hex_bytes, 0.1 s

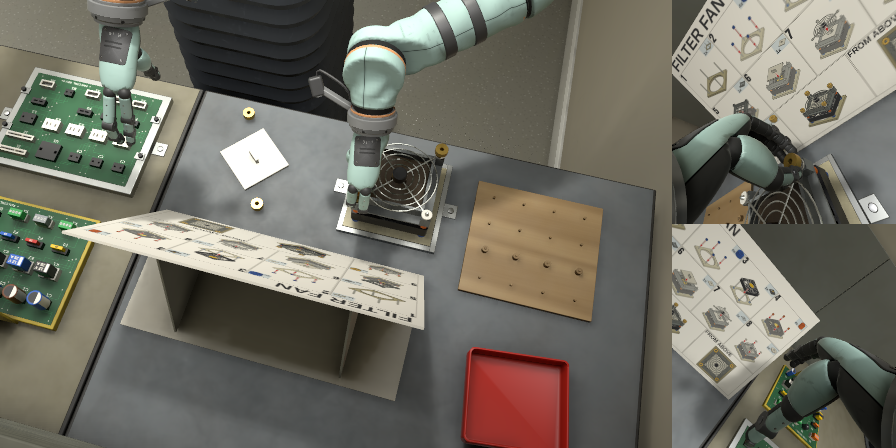R -251 688 459, 0 100 0, -25 0 -97, 81, tips 13 -10 103, 18 89 104, 3 90 105. L 29 834 406, -1 100 1, 4 -1 100, 13, tips 13 -26 104, 20 -52 105, 5 -51 105. Base. Camera 933, 0 92 39, 100 0 0

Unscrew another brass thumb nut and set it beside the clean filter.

8008008008008008000008008008008008008008008008007FD7F980080680C528FF17F08338138037E78078047DF813800800800
